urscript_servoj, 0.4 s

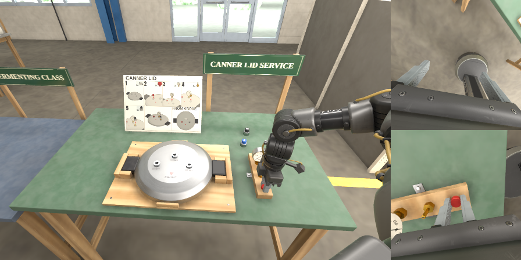R joints 94 65 -121 108 -63 -7 -110, 417 -466 40, 0 0 -100, -87 49 0, 21. L joints -35 137 32 123 -58 24 157, 434 367 282, 0 0 -100, 0 -100 0, 110. Torso joints 772. Base. Head -25 38. Camera 128 -37 660, 71 -33 -62, -42 -91 0
servoj([1.6414, 1.1344, -2.1203, 1.8801, -1.1017, -0.1142, -1.9220]) # right
rq_move(207) # right
servoj([-0.6039, 2.3935, 0.5630, 2.1449, -1.0170, 0.4202, 2.7382]) # left
rq_move(0) # left
set_torso([0.772])
set_base([0.000, 0.000, 0.0000])
set_head([-0.4379, 0.6647])

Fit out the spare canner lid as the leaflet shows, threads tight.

servoj([1.7165, 1.1571, -2.0931, 1.9291, -1.1901, -0.0789, -1.8906]) # right
rq_move(255) # right
servoj([-0.6032, 2.3925, 0.5625, 2.1457, -1.0172, 0.4197, 2.7380]) # left
set_base([0.000, 0.000, -0.0003])
